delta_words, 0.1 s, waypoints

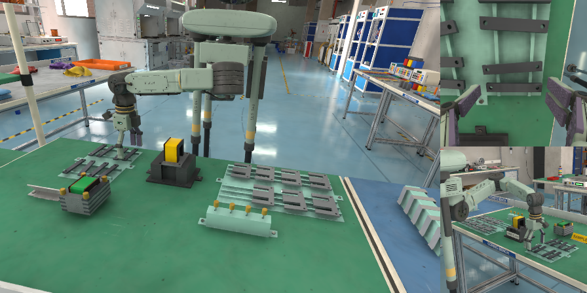R -312 435 871, 0 100 0, 18 0 98, 104. Base. Camera 466, 2 42 91, 100 -6 0

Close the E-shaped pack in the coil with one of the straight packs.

R down 12 away 2 tipaway 0 B499500500
